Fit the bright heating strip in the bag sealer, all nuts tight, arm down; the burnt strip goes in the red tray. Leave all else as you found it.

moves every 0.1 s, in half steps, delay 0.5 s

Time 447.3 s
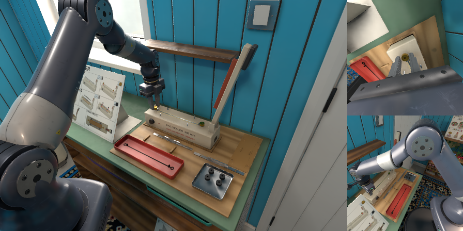C536 R473626443500600499569500573024e450518379

R500500497499592501500
R500500497500588500492
R500500497500472500500
R500500500
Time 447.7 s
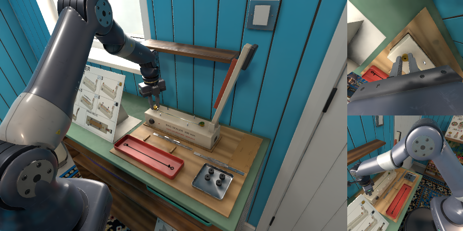C536 R473627443500600500594500535018e450517379

hold
hold
hold
R500502500501500499510
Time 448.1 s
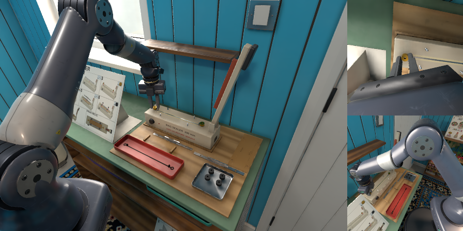C536 R473627443500600500600500502019e450518379

hold
hold
hold
R500496497
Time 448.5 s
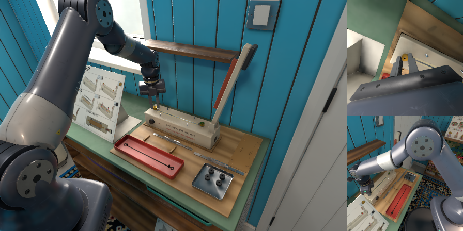C536 R473627443500600499599500514018e450518379

R500484497
R502474493
R508468482500504500500
R517472465500506500500
R527482442500508500500
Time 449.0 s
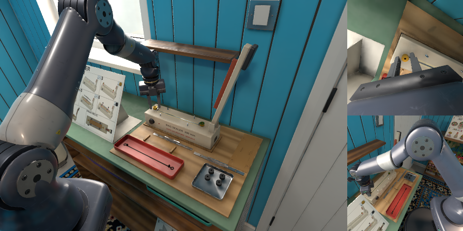C536 R473627443501600500599499514028e449517379

R538496421500510500500
R544508407500514500500
R547516401500516500500
R550520398500516500500
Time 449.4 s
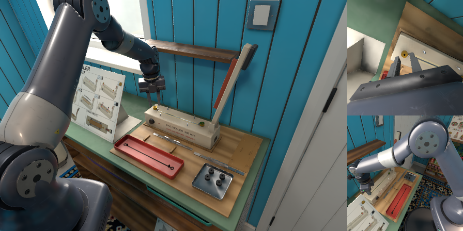C536 R475621440501600500599499512028e450512375

R552522400500518500500
R556522401500518500500
R561520407500518500500
R568520415497520500500
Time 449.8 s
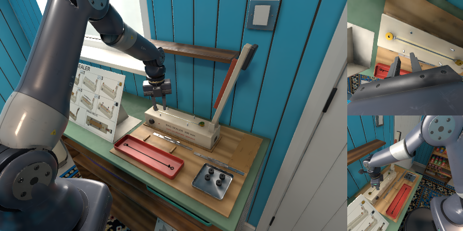C536 R483620423501600500600499503028e455505365

R578522419497520500500
R582522426500520500500
R586522431500520500500
R590520438499520499500
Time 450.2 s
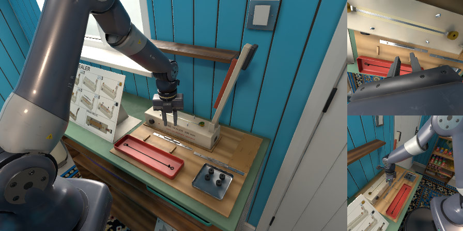C536 R495625401500600501599500489028e463502356

R590520444499518499500
R584520449499516499500
R576518459500516497500
R573518473501514499500
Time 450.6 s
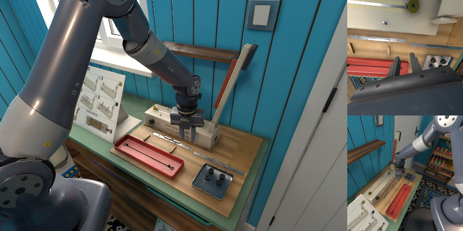C536 R513629384500600501597501474028e475505349

R571518488500512500500
R568518502499510499500
R563518518499510499500
R561518533501510499500
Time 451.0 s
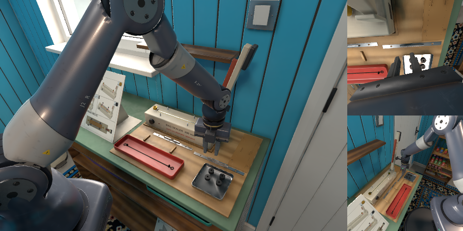C536 R532633371500600500592500461028e486512344

R558518547501510499500
R553518560500510500500
R543516561500510500500
R534512551500508497500
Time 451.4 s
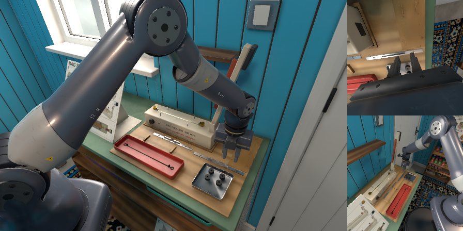C536 R548637370500600500588500453028e494522344

R521508535
R508504514501502499500
hold
hold
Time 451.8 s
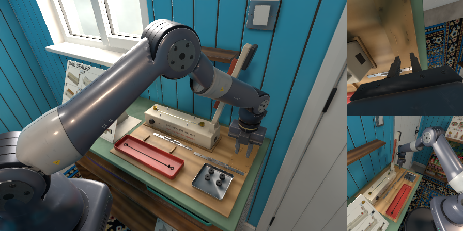C536 R560641381499600500584500446028e499537349

hold
hold
R499500501
hold
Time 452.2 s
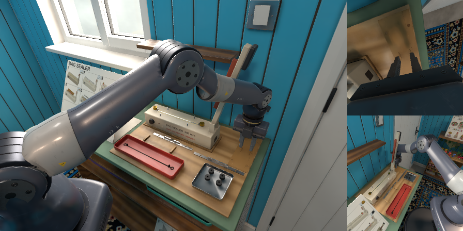C536 R564642387500600500583500444028e500542351

hold
hold
R499502499500500500513
hold
hold
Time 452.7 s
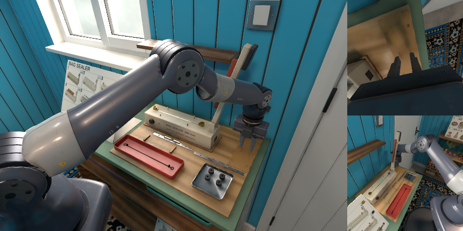C536 R564642387501600500583500444028e500542351

hold
R499502499
R500510497
R500516497499498501500
R500518497
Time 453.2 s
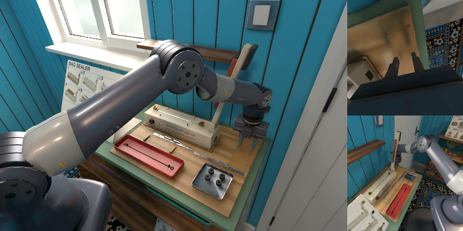C536 R564642387500600500583500444041e500542351

R499516499
R499514499
R500510500
hold
